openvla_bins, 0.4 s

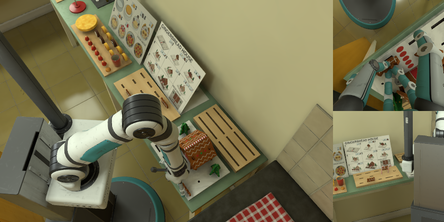R 49 294 1341, 5 36 93, 83 -53 16, 5, tips 0 -10 146, 89 -29 145, 6 9 147, -6 8 147, -90 -29 145. Base. Camera 1370, -6 -50 -86

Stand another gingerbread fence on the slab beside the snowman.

128 129 129 129 133 127 0 128 128 128 128 128 128 128 128 128 128 128 128 128 128 128 128 128 128
